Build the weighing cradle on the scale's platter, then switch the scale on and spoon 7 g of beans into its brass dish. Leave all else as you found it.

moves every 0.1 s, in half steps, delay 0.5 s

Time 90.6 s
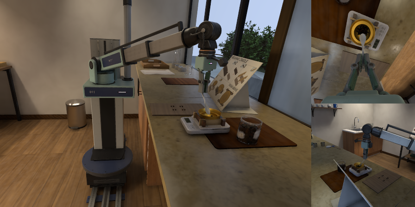C521 R555550432500600500411501455006e538500448

R493506514493500496500
R489514526487500494500
R488518530484500492500
R489524526487500494500
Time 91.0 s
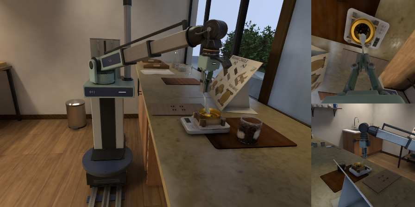C521 R555549432498600505411501455006e539499446

R495524515491500496500
R499526506491500496500
R499524502487500494500
R498524504478500489500
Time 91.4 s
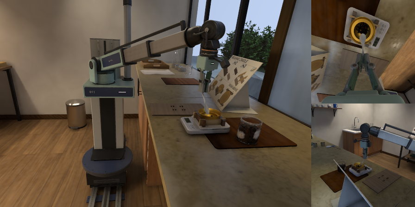C521 R554551434500600501411501455006e536501452

R497522505473500487500
R496522507468500484500
R497522505468500484500
R497524505468500484500
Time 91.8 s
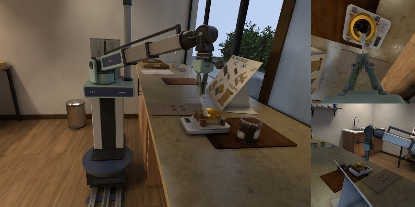C521 R553555436503600494411501455006e533505457

R498524504470500485500
R500524500468500484500
R501522498468500484500
R502518496464500482500
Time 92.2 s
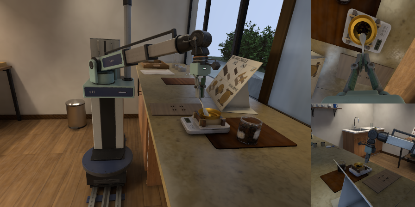C521 R552558437510597480411500455006e528510467

R501512498462500481500
R498502504462500481500
R496490509464500482500
R495482511471500486500
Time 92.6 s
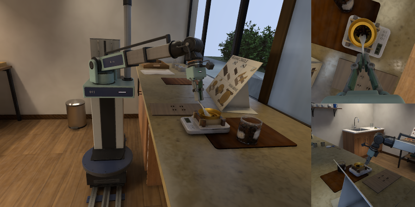C521 R552562438519591463411500455006e523517476

R496478509478500489500
hold
R499490502
hold
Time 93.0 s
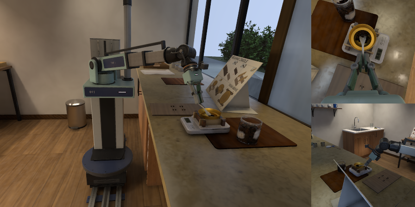C521 R552564437527580446411500455006e518524486

hold
R500500500
hold
hold
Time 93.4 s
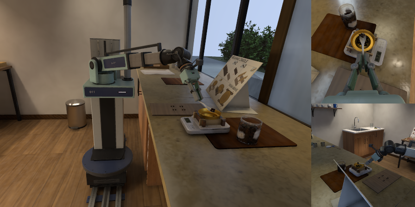C521 R552561439532571437411500455006e515525490

R500502500498498504500
R500502500497498510500
R501504503496496518500
R501504503495496524500
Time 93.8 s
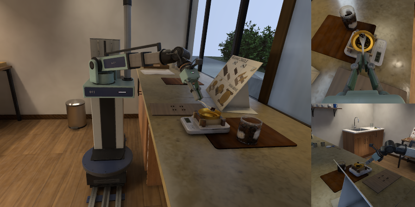C521 R552561439532571437411500455006e515525490

R503504504495494529500
R501506503494494530500
R501506503493492532500
R501506503491492531500
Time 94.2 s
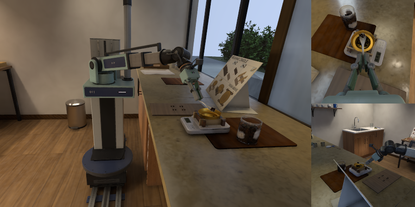C521 R552561439530571437411497454006e516525491

R503504504491492531500
R503504504491494527500
R501504503494496521500
R500502500495498515500
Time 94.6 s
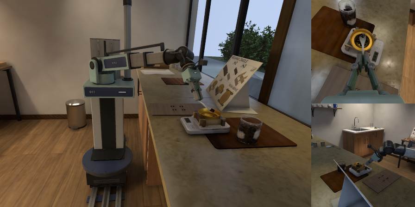C521 R552562439521573435414482452006e521525491

hold
hold
hold
hold
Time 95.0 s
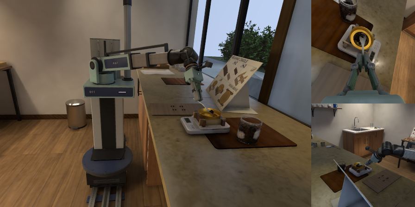C521 R552562440512573432421466450006e526526493

hold
R502500501500498504500
R502498501497496510500
R502498501496494518500
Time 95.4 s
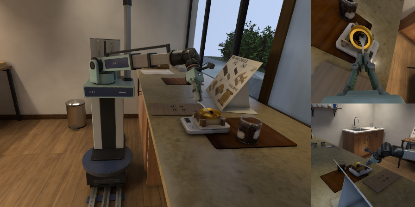C521 R552563440508572431423461450006e527526493

R502496501495494524500
R503496499495494524500
R501496498495494520500
hold
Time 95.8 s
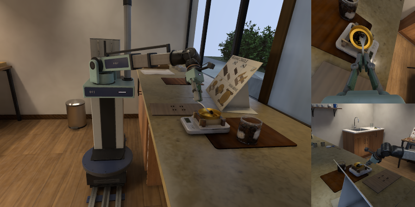C521 R552563440508572431424460449006e528526494

R500500500
hold
hold
hold
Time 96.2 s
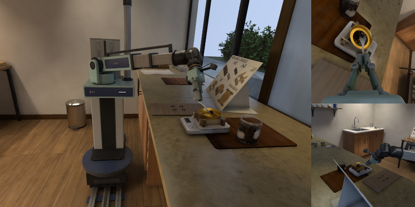C521 R553562440502571429431450448006e532526494

R504500502500504504500
R507498504498508508500
R513498504498516513500
R517498506498520517500
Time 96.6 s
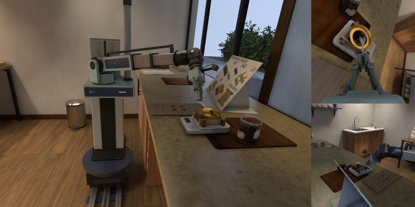C521 R553562440500570428433447448006e532527494

R517498506498520517500
R515498505499516515500
hold
hold
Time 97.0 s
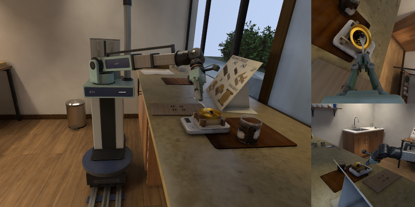C521 R554562440495569428433444451006e536527495

R502500501
hold
hold
hold
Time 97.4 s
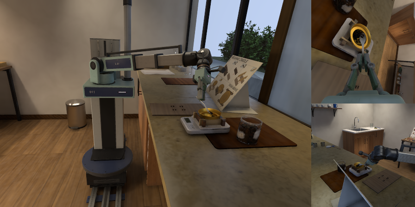C521 R556561441483568429434438457006e545527495

R500500500501500498500
R498498499501500494500
R496496498502500487500
R493494496503500475500
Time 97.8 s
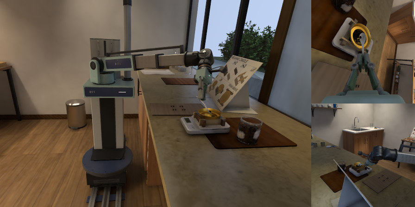C521 R556561441482568429434438458006e545527495

R491490496506500465500
R488488496508502457500
R488486496508502453500
R489486495507502450500
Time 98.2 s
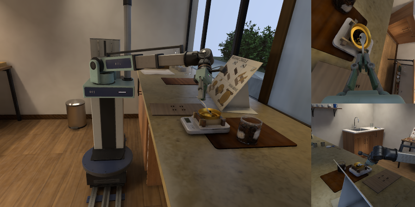C521 R556561441484569429432440457006e544526495

R489486495507500450500
R489484495508500448500
R490484493509500451500
R500486487507500454500
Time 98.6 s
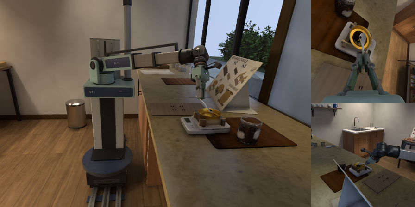C521 R555560441498573432421457456006e535523493

R516488477505500462500
R542492461503500475500
R565494445
R585496433
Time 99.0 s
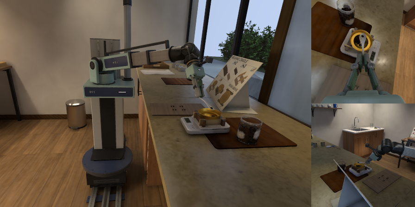C521 R553557440519574435412483455006e523521491

R594496428
R595496426
R594496428
R584496434506500501500
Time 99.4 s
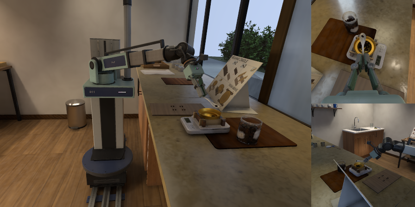C521 R558556434531571437411499455006e521521486

R570494445513500504500
R547492459523500512500
R529488474532500516500
R515486483539500520500
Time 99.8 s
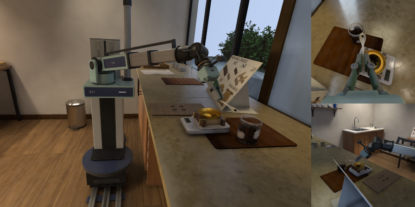C521 R573555423532571437411500455006e536520474

R508484488543500521500
R506484487545500522500
R507484486547500523500
R509482482547500523500
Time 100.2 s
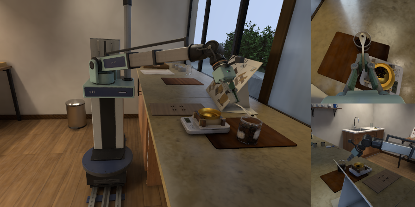C521 R582554415528579445411500455006e548514462

R510482480547500523500
R511482478545500522500
R511484478543500521500
R509486482534500517500
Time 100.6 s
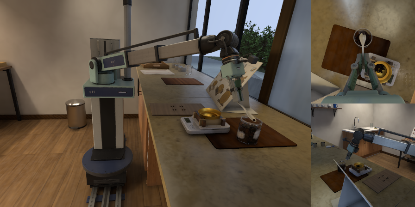C521 R584552413517592466411500455006e555505449

R506488487525500512500
R502494492516500508500
hold
R501500498
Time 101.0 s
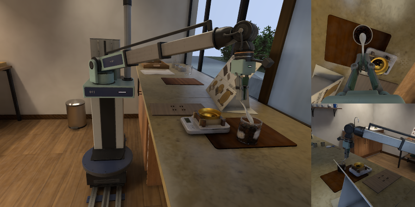C521 R585549410505599490411500455006e564498432

hold
hold
R499492502498500499500
R498482504496500498500
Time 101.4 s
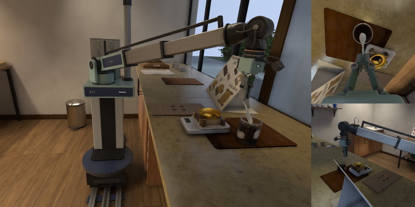C521 R586547408500600502411500455006e569497424

R495466506493500496500
R494454508489502495500
R490454506481506493500
R488462501471510490500
R487478496463514488500
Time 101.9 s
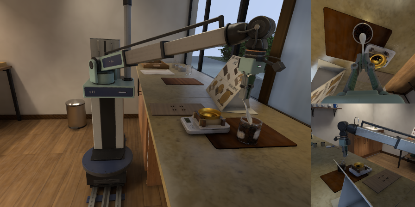C521 R586546408500600502411500455006e569496424

R485492490457516488500
R483500489453516486500
R484502488452514485500
R483504489453512483500
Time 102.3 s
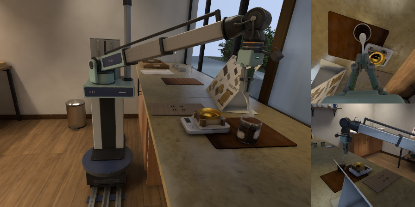C521 R585539409503600492409500458006e565490430

R484506488453510483500
R482508487453508483500
R482508487451508482500
R481508488451506482500
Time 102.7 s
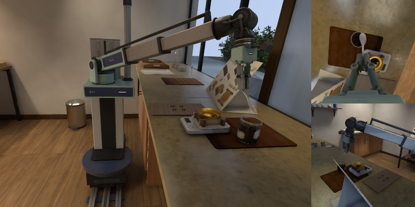C521 R582539407509594468406497466006e559492442

R481508488451502482500
R481508488451500482500
R479510488451496482500
R479510488453494483500
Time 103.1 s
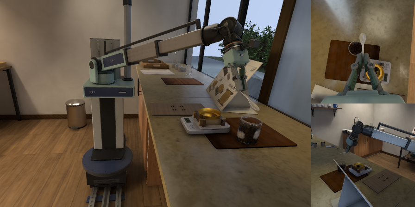C521 R579540405515582444404498472006e553500453

R478512487453490483500
R478514487453486483500
R478514487453484486500
R477514488455480487500
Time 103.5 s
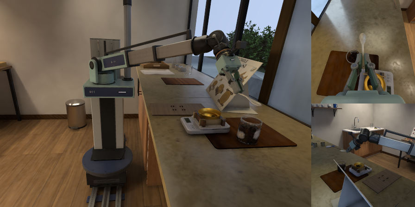C521 R576541403521562424404500473006e545512462

R477516488457476488500
R476518490459470489500
R474520489462466490500
R476522490465464494500
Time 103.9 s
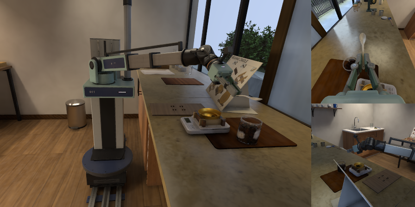C521 R573543401531537413406501467006e536526467

R476522490469462496500
R479522492474464498500
R479518492479466501500
R481518493483468503500
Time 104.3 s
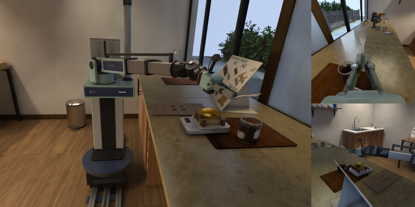C521 R568546399548512413413497451006e525540466

R481520493487464505500
R479524492489458508500
R478530491492454512500
R476532490495452515500
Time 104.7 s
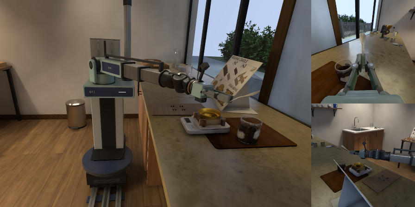C521 R565549397563500422423490437006e513549460

R476532490497452519500
R476532490501454521500
R476532490504454524500
R475532492507456526500
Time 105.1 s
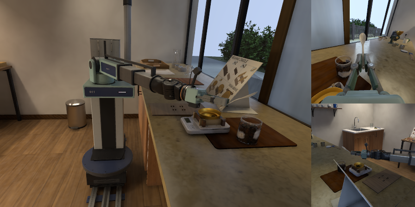C521 R562552396578497438438483423006e503554452

R475534492510458529500
R475536492514460531500
R477538493515462532500
R477538493517464533500
